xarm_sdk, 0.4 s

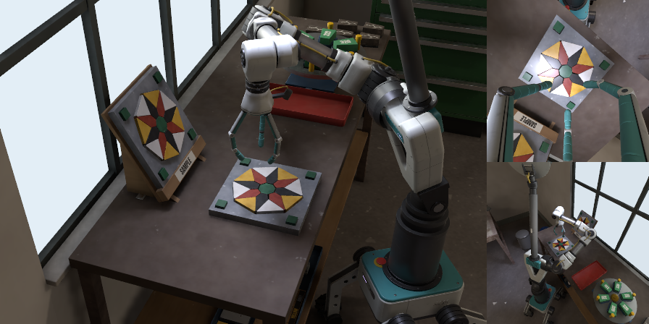R 534 -14 966, -1 1 -100, 43 90 0, 74, tips 0 -44 199, 38 22 199, -37 22 199. Base. Camera 854 1289 1974, -17 -77 -61, -98 22 -1
arm.set_servo_cartesian([534.3, -13.7, 966.0, 179.8, -0.5, 154.7])
arm.set_gripper_position(361)
arm.move_thumb(0.0, -44.1, 199.1)
arm.move_index(37.7, 21.7, 199.2)
arm.move_middle(-37.4, 21.6, 199.2)
base.move(0.0, 0.0, 0.0)

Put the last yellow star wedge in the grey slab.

arm.set_servo_cartesian([542.7, -20.0, 977.0, 179.8, -0.1, 154.6])
arm.set_gripper_position(363)
arm.move_thumb(0.0, -43.6, 199.1)
arm.move_index(37.3, 21.7, 199.3)
arm.move_middle(-37.3, 21.7, 199.2)
base.move(0.0, 0.1, 0.0)
